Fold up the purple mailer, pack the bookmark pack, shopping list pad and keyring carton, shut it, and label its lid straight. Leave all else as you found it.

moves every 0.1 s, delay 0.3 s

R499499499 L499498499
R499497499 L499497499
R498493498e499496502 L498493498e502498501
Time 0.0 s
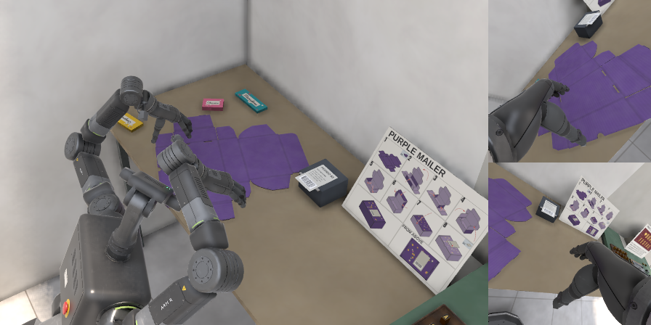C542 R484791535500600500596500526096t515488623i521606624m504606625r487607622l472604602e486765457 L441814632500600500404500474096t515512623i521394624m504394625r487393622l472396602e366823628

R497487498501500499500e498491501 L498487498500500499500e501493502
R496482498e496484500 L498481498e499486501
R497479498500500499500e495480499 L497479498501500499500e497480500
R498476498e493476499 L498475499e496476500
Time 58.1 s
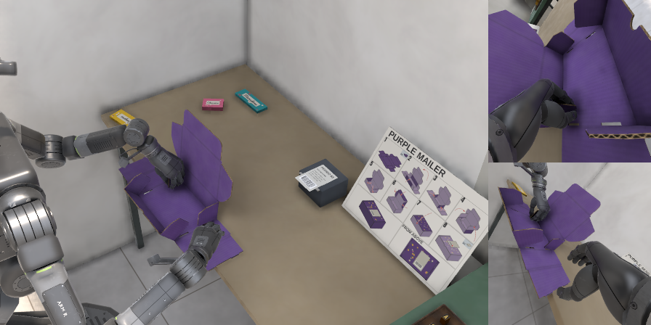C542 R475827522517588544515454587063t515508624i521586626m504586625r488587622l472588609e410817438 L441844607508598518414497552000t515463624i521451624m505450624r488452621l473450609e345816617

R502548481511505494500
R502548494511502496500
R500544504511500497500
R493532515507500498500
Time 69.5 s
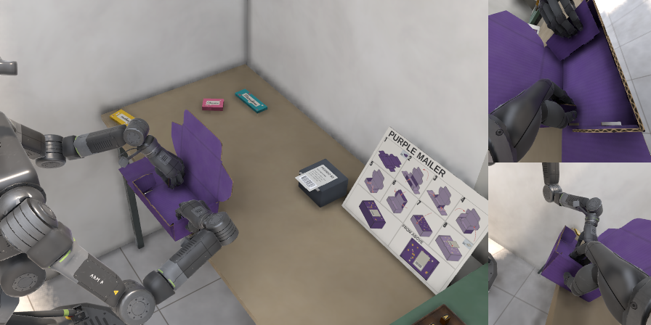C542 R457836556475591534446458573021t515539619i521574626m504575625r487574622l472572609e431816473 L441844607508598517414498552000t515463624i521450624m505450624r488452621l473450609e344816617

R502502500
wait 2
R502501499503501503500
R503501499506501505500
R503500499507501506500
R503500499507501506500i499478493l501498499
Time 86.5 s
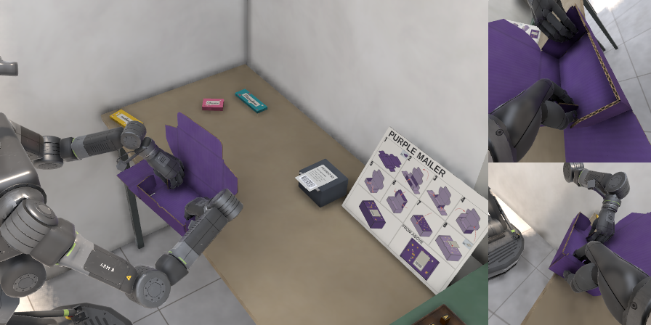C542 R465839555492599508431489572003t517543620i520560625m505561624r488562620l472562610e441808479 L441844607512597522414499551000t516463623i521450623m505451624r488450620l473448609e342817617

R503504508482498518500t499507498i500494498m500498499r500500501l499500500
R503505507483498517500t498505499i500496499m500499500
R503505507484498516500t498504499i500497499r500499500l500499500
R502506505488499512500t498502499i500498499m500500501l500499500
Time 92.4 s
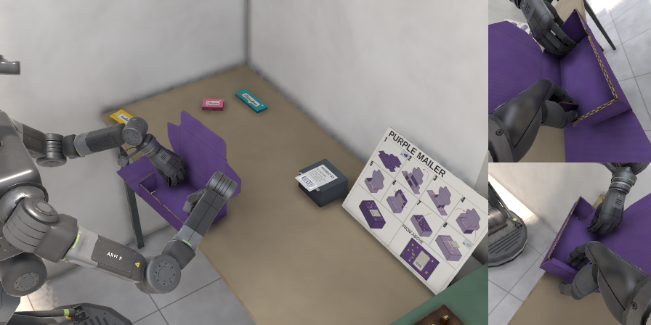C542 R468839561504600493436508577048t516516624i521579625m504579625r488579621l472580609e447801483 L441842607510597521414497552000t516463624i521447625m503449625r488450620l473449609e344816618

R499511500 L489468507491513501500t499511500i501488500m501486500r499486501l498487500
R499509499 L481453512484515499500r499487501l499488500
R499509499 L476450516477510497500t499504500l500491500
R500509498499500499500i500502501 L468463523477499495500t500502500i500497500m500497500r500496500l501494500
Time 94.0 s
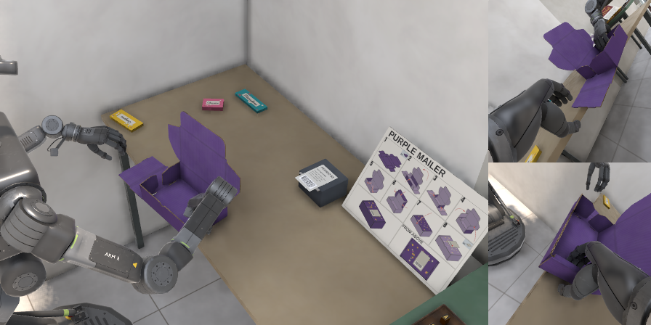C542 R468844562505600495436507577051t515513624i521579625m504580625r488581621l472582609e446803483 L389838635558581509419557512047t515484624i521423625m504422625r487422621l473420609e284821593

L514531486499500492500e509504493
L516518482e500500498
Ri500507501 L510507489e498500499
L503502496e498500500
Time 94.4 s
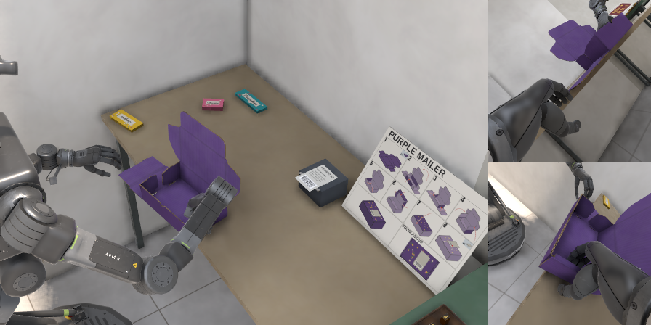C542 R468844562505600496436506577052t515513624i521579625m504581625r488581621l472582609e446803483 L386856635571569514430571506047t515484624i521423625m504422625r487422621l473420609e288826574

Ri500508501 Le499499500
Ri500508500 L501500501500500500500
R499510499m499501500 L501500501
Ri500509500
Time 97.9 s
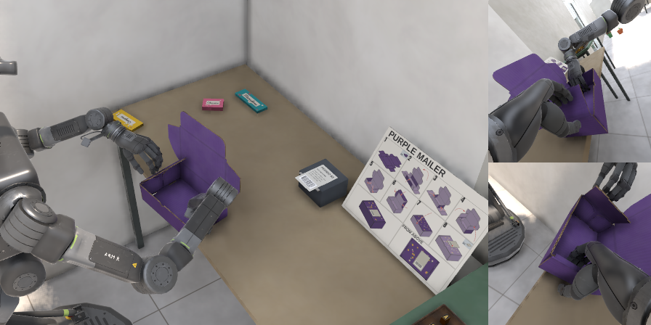C542 R468844563504600497436505577052t515513624i521579626m504581625r488581621l472582609e445803484 L425822599536590477423543547046t515484624i521424625m504422625r487422621l473420609e319815624

Rm499499500 L506520497514507515500
L504513499510502510500t500498500i500502500m500501501r500502500l500503500
L502509501507500506500t500497500i500501500m500500501r500504500l500505500
Rm500498501 L501509501505500505500t500493500i500503500m500501501r500504500
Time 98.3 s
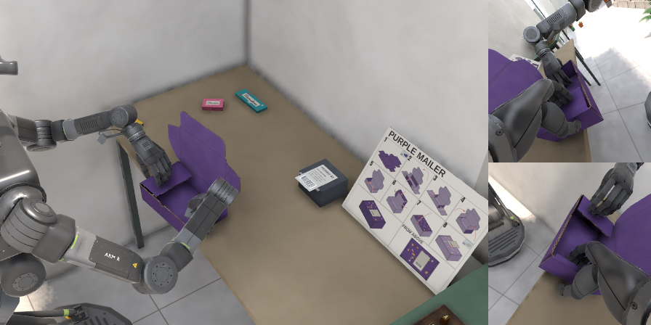C542 R468844563504600497436505577052t515513624i521580625m504581625r488581621l472582609e445803483 L429830598511599489431515571048t515484624i521421625m504423624r487422621l473420609e336809629

L500509502504500504500m500501500
Rm500497501 L500509502504500504500i500502500
Ri499514501 L500509502504500503500
L500510503503500503500
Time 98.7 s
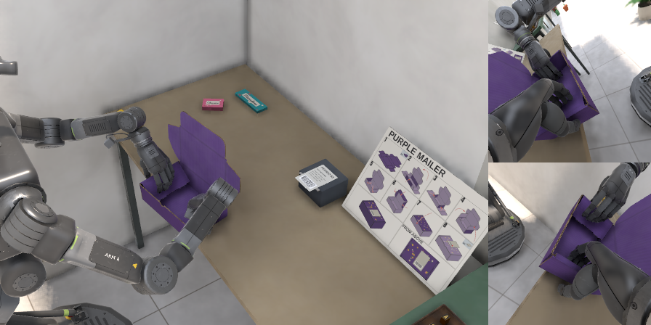C542 R468844562504600497436505576053t515513624i521580625m504581625r488581621l472582609e445803483 L429834597501600500432500573045t515482624i521422625m504423625r488425621l473424609e343807629

L499511504503499504500t500495499i500504500m500504500r500504500l500503500
Rm500497501 L498511505503499504500
Ri499515500 L498507505501500501500t500496499i500504500r500501500l500503500
L498503505497500497500t500497500i500503500m500503500r500501500l500503500
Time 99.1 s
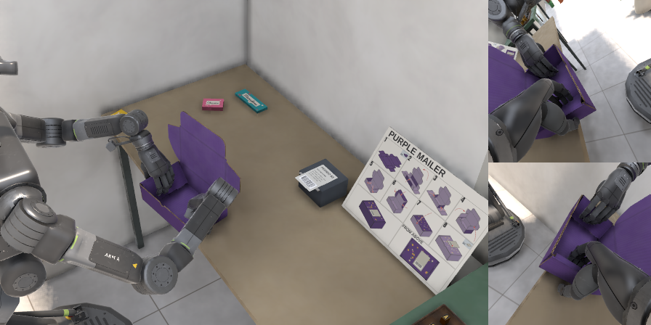C542 R468844562504600497436505576052t515513624i521580625m504581625r488581621l472582609e445803483 L428838598495600506432493573039t515478624i521424625m504423625r488426621l473425609e344807628

Li500503500
L500501502t500498500m500503500l500503500
Lt500497500i500504500m500503500
R501500501500500500500m501497500 Li500504499m500504499l500502500
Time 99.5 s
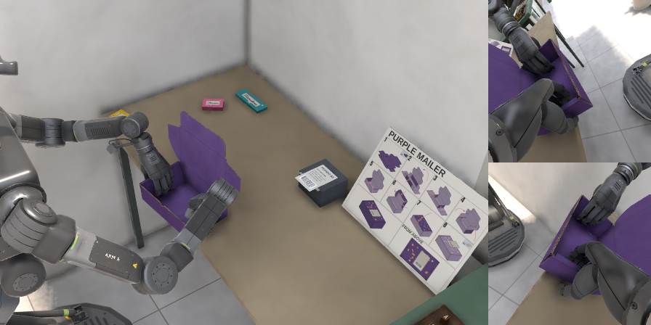C542 R468844562504600497436505576052t515513624i521580626m504581626r488581621l472582609e445803483 L427840599494600507432491573031t515473623i521427625m504427625r488429621l473428609e342807629

Ri500515499 Li500505499l500502500
Rm500499500 Lt500497499m500503499l500503500
Ri501491500m500502500 Lt500495499m500502500
Ri500487500m499503500 Lt501493498i500504499m500503500r500501500
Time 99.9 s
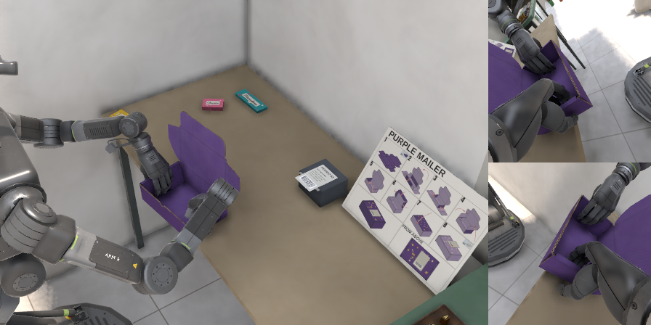C542 R468844562503600497436504576054t515513624i520585626m504579626r488581621l472582609e445803483 L427841599495600505432493573026t515470623i521430625m504429625r488430621l473431609e342807629

R500502499499500499500i500488500m499504500 Lt501493498
R500510498497501498500i500492500 L498499499498500498500t501491498i500505499m500504499
R500516496495501497500i500494500m500502500 L497499499495500495500t501490497i499506499r500501500
R500517495i500494500 L496498499494500494500t501489497m500505499
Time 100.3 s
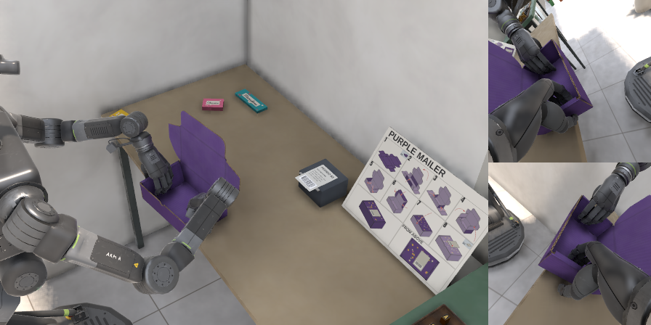C542 R468844563503600497436504576055t515513624i521589625m504578626r488581621l472582609e445803483 L427841600495600505432493573025t515470623i521431625m504430625r488430621l473434609e342807629

Ri499494500 L498498500494500495500t502489497i500508499r500502500
Ri499494501 L499498501495500495500t503488497m501506499l500501500
R502517494i499493501m500503501 L500497501495500495500t503487496i500509498m501507498
L499497501495500495500t503486495i499510497r500502499l500502500
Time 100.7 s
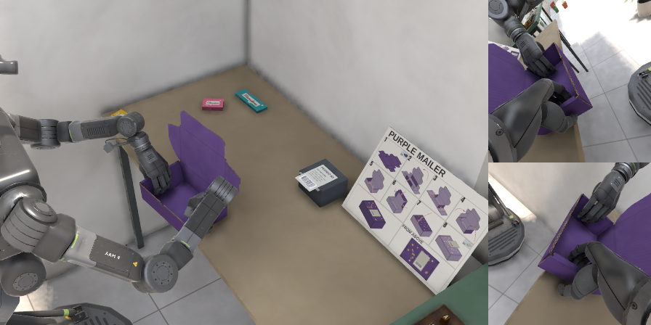C542 R468844563505600496436506577053t515513624i522583625m504579625r488581621l472582609e446803484 L426840600501600500432500573023t514468623i521431625m504431625r488431621l473434609e338808629

L499496502494500495500t503484495i499511497m500508498
Ri499492501 L499496502494500495500t503483495i500511497
Rm500503501 L499495502494500495500t503482494i500512497m500508497
Ri499491501 L500494502493500494500t504481493i500513496m500509496
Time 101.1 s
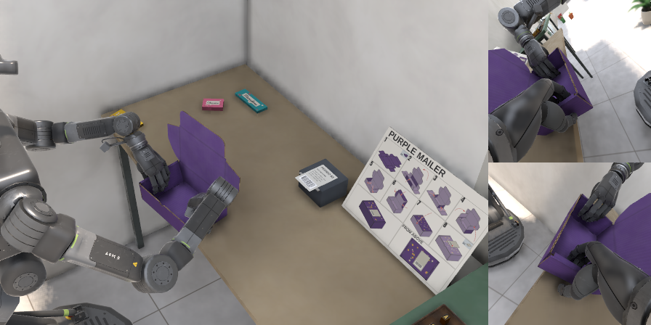C542 R468844563504600497436505577053t515513624i521582625m504579625r488581621l472582609e445803484 L426840600508599493432510573020t515467623i521433625m504432626r488432621l473435609e334810628

Rm501503501 L500493502493500494500
Ri499491501 L500494502494500494500t504479492i499514496m500509497l500502500
L500494503495499495500
Ri499491500 L500494503495499495500t504477491i499515496m501510497r500502500l500503499
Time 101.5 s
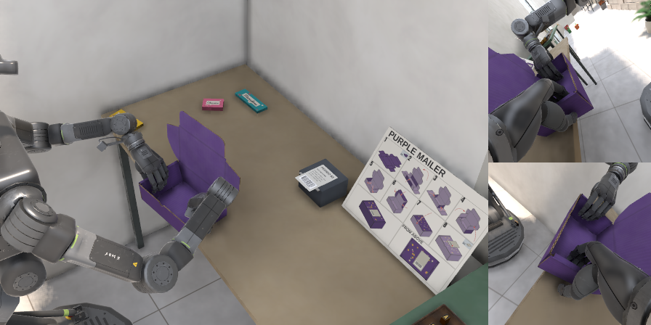C542 R468844563503600497436504577053t515513624i521582625m504580625r488581621l472582609e445803484 L426840600514598486433520572018t515466623i521433625m504433626r487433621l473435609e330811627

Rm500502500 L500494503496499496500t504476490i500516495l500504499
Ri498490500 L500495503497499497500t504475490i500517495m501511496
Rm499502500 L501495502t504474489i499517495m500511496r500503500l501504499
Lt504474488i499517494l501505499
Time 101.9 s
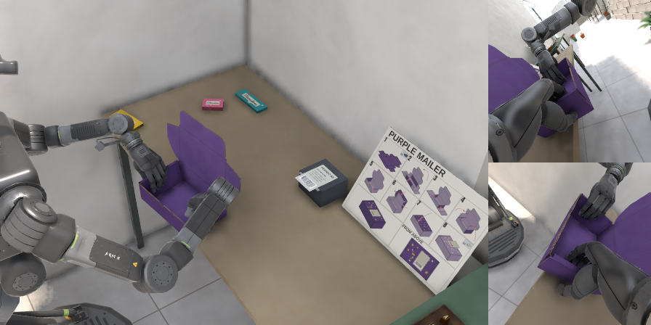C542 R468843563503600497436504577053t515513624i521581626m505581626r488581621l472582609e445803484 L425839600521595477435531570017t515466623i521434626m504433626r487433621l472434610e327813626

Lt505472487m500510496r500503499
Rm500500501 Lt505471486i499516494m501510496r500503499l500504499
Ri499491499
Rm500499500 L502495501498500498500t505469485i499517494m500510496
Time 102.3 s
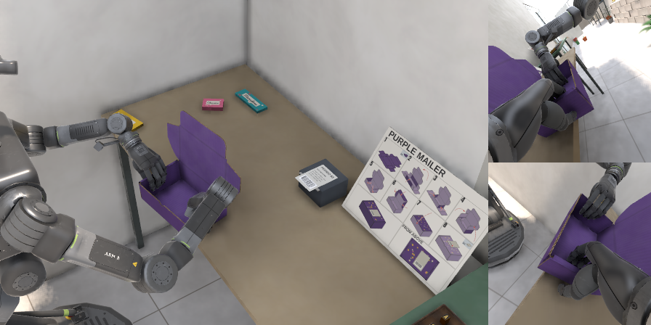C542 R468843564503600497436504577053t515513624i521581626m504582625r488581621l472582609e445803484 L425838600523594475436534569012t515464623i521438625m504437625r487435621l473435609e326813626

L501495501496500496500t505469484
L501496501494499495500t506468483i500516494m500509496r500502500l501504500
L501495501493499494500t506467482
L501494502494499494500t506465481i499516494r501502500l501505499
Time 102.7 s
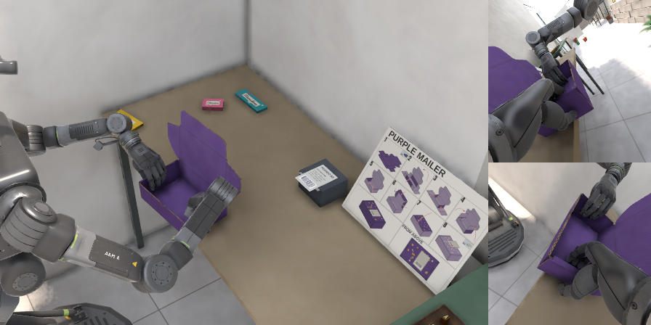C542 R467843564503600497436504577052t515513624i521580625m504581625r488581621l472582609e445803484 L425838601524594475437535569006t515462623i520441624m504440625r487437620l473435609e326813626

Lt506464480r501503500
Ri500493501m500499501 Lt506462479
Lt507461478i500517493r500503499
hold
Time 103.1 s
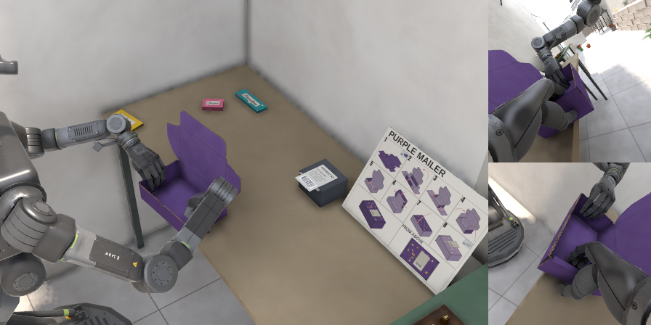C542 R467844564503600497436504577052t515513624i521579625m504581625r488581621l472582609e445803484 L425838600528591469439542567006t515463623i521442624m504442624r488439620l473434609e324815624

hold
L503495502495500505500t506464480i501515494m501507497l501502500
Rm499498501 L505497502494502514500t505471486i501511496m500505498r500502500
L506498502494503519500t504479491i500507498m500503499r500501500l500502500
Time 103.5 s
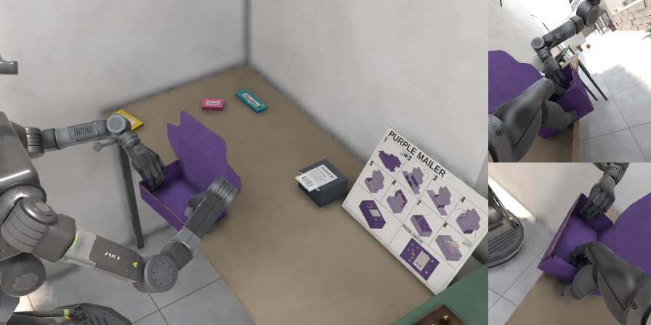C542 R468843564503600497436504577052t515513624i521580625m504581625r488581621l472582609e445803484 L425838600528591469439542568005t515462623i519442624m504442624r488440621l473435609e324815624

L506501501494504521500t503484493i499505498m500502499l499503500
Ri500494500 L506503501495505522500t503487495i500505498m500502499
Ri500495500 L506503500496505523500t502490496i500504498m500502499
L506503500497505523500t502492497i500504499l499501500
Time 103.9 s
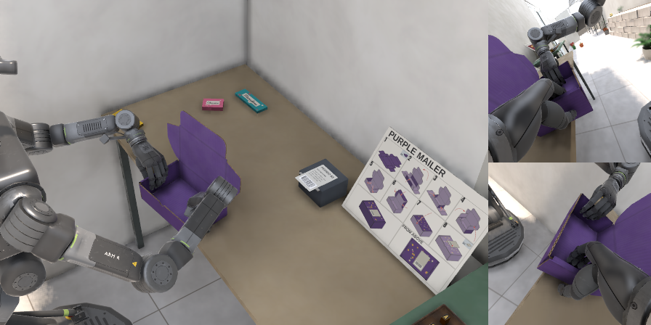C542 R467844564504600497436505577051t515513624i521579626m504580625r488581621l472582609e445803484 L425838601508593464434532568005t515461623i521441625m504441625r488440621l474436609e331812627

Ri500496500 L505505500497505521500t502493498r500499500l499499500
L504508500498503514500t501494498i500503499l500499500
L503510499499501507500i500503499m500501500
L501513500
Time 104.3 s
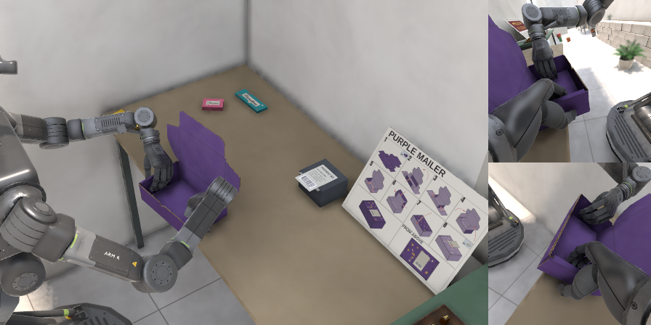C542 R468844564504600497436505577051t515513624i521579625m504580625r488581621l472582609e445803484 L425839601481589459432518571006t516461623i521440625m504441625r488441621l473438609e346807628

Ri500496501 L501515500499500504500t500494498i500502500l500499500
L501515500i500503499r500499500
Rm500498500 L500513499498500504500t498495499
Ri501497500 L499507499500499502500
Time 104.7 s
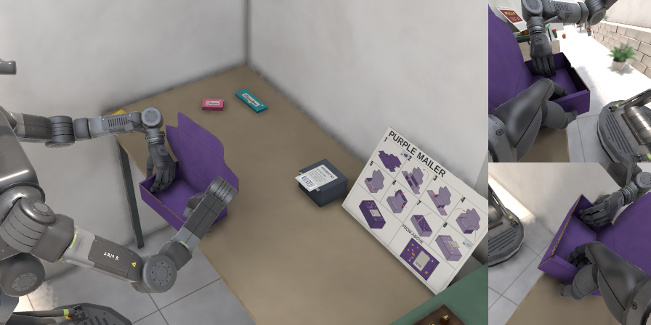C542 R467844564504600497436505577052t515513624i520579625m504581625r488581621l472582609e445803484 L426840601471586459433512573006t517462623i521441625m504441625r488440621l473437609e352804627

L499501499502499500500
L499500498502499500500l500499500
Rm500499500 L500500498
Lt500495498
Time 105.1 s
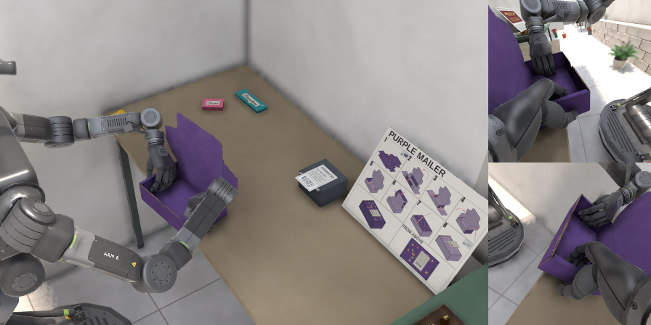C542 R468844564504600497436505577052t515513624i521580626m504580625r488581621l472582609e445803484 L426840601472587460433512573006t518462623i521441625m504442625r488439621l473436609e351805627

L501501499
Lt500495498i499503499m501502499
R502513494 Lt501491497i499505499m501503499
R502506494m501500501 Lt501489497i499506499
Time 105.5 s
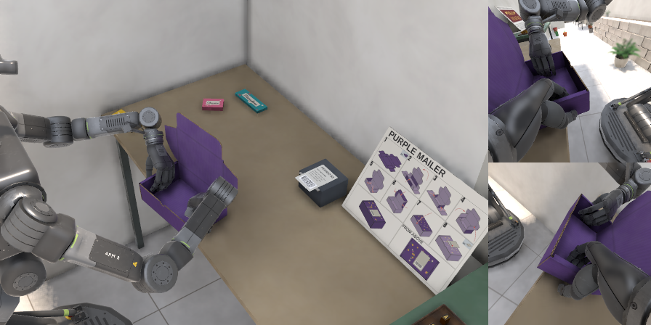C542 R468844564504600497436505577052t515513624i521580625m504580625r488581621l472582609e445803484 L426840601473588461432511572006t517462623i521441625m504441625r488439621l473435609e350805628

R507503497496501497500 L507500503503501498500i500506498m500503499
R514503503496503497500 L516500510509503492500
R520503509497505498500 L524499516513503488500i500507497m500504498
R523503512498506499500i499496500m499501500 L526499519514503486500
R523504513499506499500 L526499519514503486500
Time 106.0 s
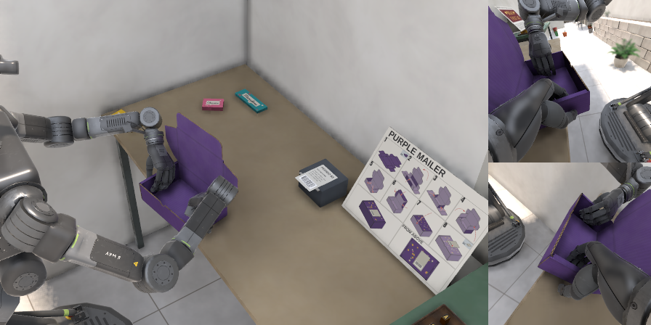C542 R469843563504600495437507577052t515513624i522581626m505580626r488581621l472582609e446802484 L426840601473589462432511573005t517461623i521441625m504441625r488439621l473435609e350805628

R522503513499505498500 L526500519515504486500
R522503513499505498500i498499500m499502500 L526500519515504486500
R522503513499506499500 L525500518515504485500
R523504513499506499500 L525500518515503485500
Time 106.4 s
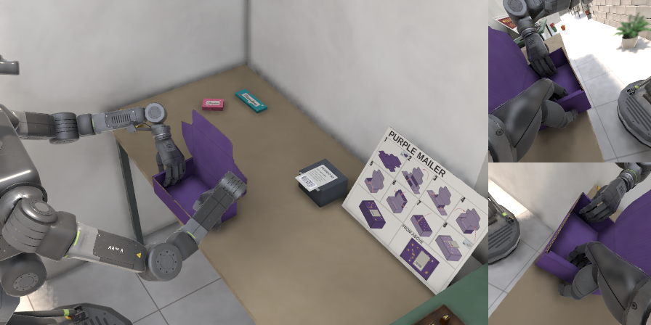C542 R476843567504600493441508581050t515513624i522578626m505579625r488581621l472582609e448798491 L436840608486597478437509577005t517461623i521441625m504440625r488439621l473435609e355801628

R523503513499506499500i499500500 L525500518515503486500
R518503510499505498500m500501500 L520500515511503489500
R510503504i499501500 L510500508506502494500
hold
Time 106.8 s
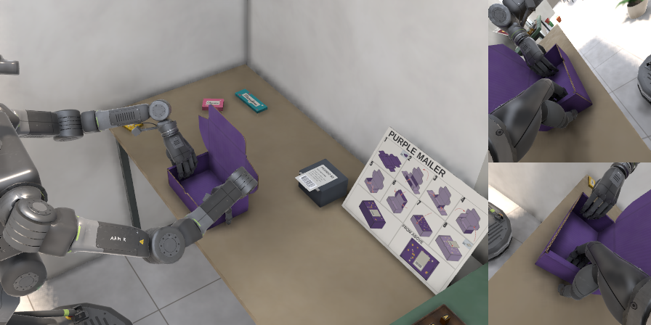C542 R484843573504600492447508585051t515513624i521578626m504580625r488581621l472582609e449792501 L447840616505600499443504582005t517461623i521441624m504440625r488439621l473435609e358799628

Lt502490496i499506498m500506497
Ri499501500
R500499498 Lt502492497i500505499m500505498
R500476498 Lt500497500i500502500m500501500
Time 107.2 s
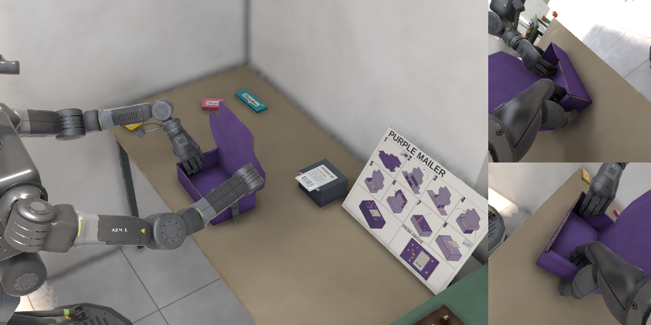C542 R490843577504600492452509587052t515513624i521579625m504581625r488581621l472582609e450788506 L454840622517598511446500584005t517461624i521441624m504440625r488439621l473435609e360798628

R499451497500501500500 Lt500501500i501500500m500499500r500499500
R494440490501506500500i501500500m500499500 Lt500501500i500499500m500498500r500498500l500498500
R486451479501512500500 L499496499t500502500i500498500m500498500r500497500l500497500
R480469468501520500500 L498475499t500502500i500498500m500498500r500497500l500497500
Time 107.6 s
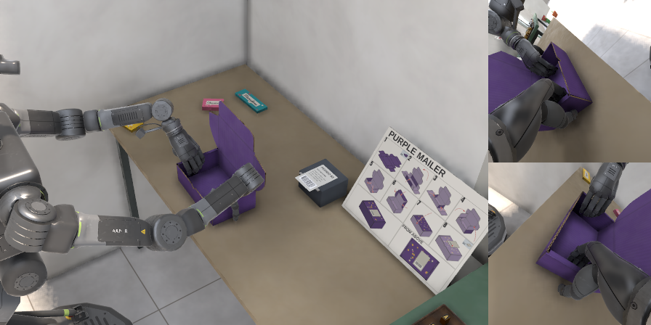C542 R490843576504600492452510587052t515513624i520580625m504581625r488581621l472582609e450788505 L454840622517598511446500584006t517461623i521441625m504440625r488439621l473435609e360798628

R476484462502525501500e494525441 L497452500500499499500t500507500i500494500m500495500r500494500l500494500
R472492457503529501500 L489449505499492500500t499508500i500493500e490485518
R470494454503530501500 L478462511497483501500t499508500i500496500r500498501l500498500
R468494453503531501500 L469478517496476501500l500502500
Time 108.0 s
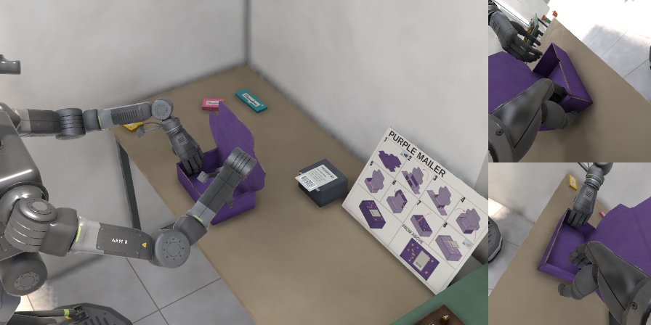C542 R486821569504600492466509594052t515513624i521580625m504580625r488581621l472582609e452791491 L454837622517598511446500584011t517464624i521439625m504438626r488436621l473433609e359797629

R468494454503531501500 L464489521495472501500t499502500
R469494453502531501500 L460495523495470502500
R470494455502530501500 L460496523495469502500
R479496468502521501500 L460496523496469501500
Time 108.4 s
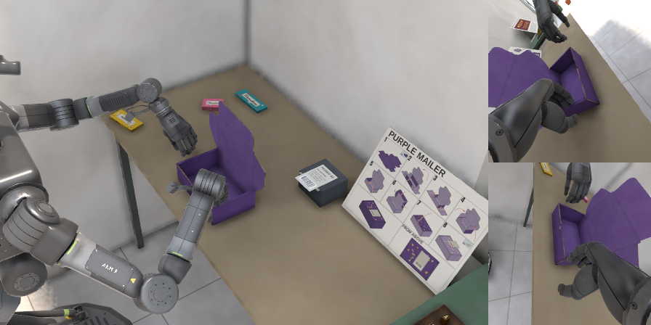C542 R476819554502600495502505600052t515513624i521580625m504580625r488581621l472582609e446800465 L448822625515598512433501575024t516472624i521433625m504433626r488431621l473429609e351794636

R490498486 L460496523496469501500t500501500
L460496523495469502500
R500500501 L460497524495469502500
R500500500499500500500 L460496524495469502500
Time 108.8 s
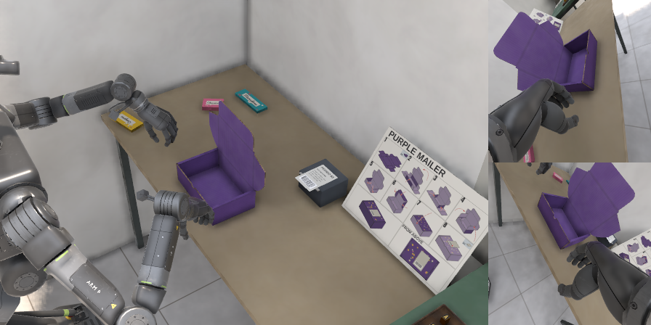C542 R463816534500600500545500589052t515513624i521580625m504580625r488581621l472582609e437802444 L430819635508599510407504535025t515473624i521433625m504433626r488432622l473431609e331796641

L460496522495469502500
L460495522495469502500
L461496522496470501500
L473497516497479501500
